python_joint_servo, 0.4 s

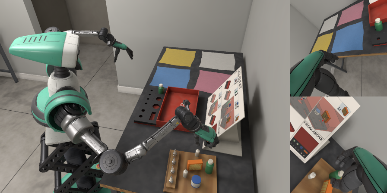R joints 58 60 -28 87 50 -82 31, 590 -455 148, -1 1 -100, 93 -37 -2, 37, tips 15 21 124, 24 72 126, 6 73 126, -10 41 66, -21 39 59. L joints 53 108 -35 130 88 -59 33, 420 357 190, 0 0 -100, -100 1 0, 96, tips 15 12 123, 21 -106 124, 4 -106 125, -13 -107 122, -28 -104 102. Torso joints 236. Base. Camera 174 -1024 975, 21 75 -63, 95 -31 -5
right.servo_j([1.012, 1.053, -0.489, 1.517, 0.867, -1.438, 0.533])
right.gripper.move(0.037)
right.move_thumb(0.015, 0.021, 0.124)
right.move_index(0.024, 0.072, 0.126)
right.move_middle(0.006, 0.073, 0.126)
right.move_ring(-0.010, 0.041, 0.066)
right.move_little(-0.021, 0.039, 0.059)
left.servo_j([0.921, 1.880, -0.606, 2.264, 1.538, -1.027, 0.579])
left.gripper.move(0.096)
left.move_thumb(0.015, 0.012, 0.123)
left.move_index(0.021, -0.106, 0.124)
left.move_middle(0.004, -0.106, 0.125)
left.move_ring(-0.013, -0.107, 0.122)
left.move_little(-0.028, -0.104, 0.102)
torso.move(0.236)
base.move(0.000, 0.000, 0.000)

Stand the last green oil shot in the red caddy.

right.servo_j([1.008, 1.067, -0.525, 1.371, 0.858, -1.331, 0.506])
right.move_thumb(0.015, 0.020, 0.124)
left.servo_j([0.921, 1.880, -0.605, 2.263, 1.538, -1.027, 0.578])
